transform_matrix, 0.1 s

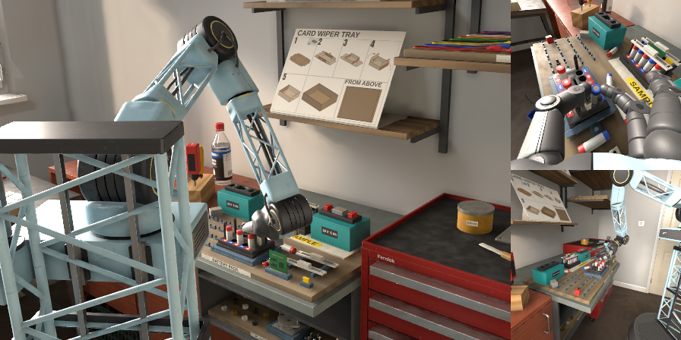R 600 -160 964, 79 39 -47, 44 -90 1, 12, tips 0 -18 175, 30 94 176, 0 17 177, -30 96 176. Base. Camera -934 -416 1633, 94 16 -31, 16 -99 -4
matrix: 0.419 0.441 0.794 0.600 0.216 -0.897 0.385 -0.160 0.882 0.010 -0.471 0.964; gripper: 0.012; thumb: 0.000 -0.018 0.175; index: 0.030 0.094 0.176; middle: 0.000 0.017 0.177; ring: -0.030 0.096 0.176
base: 0.000 0.000 0.000

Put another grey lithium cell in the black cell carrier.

matrix: 0.419 0.441 0.794 0.600 0.217 -0.897 0.385 -0.160 0.882 0.011 -0.471 0.963; gripper: 0.000; thumb: 0.000 -0.019 0.175; middle: 0.000 0.018 0.177; ring: -0.030 0.097 0.176
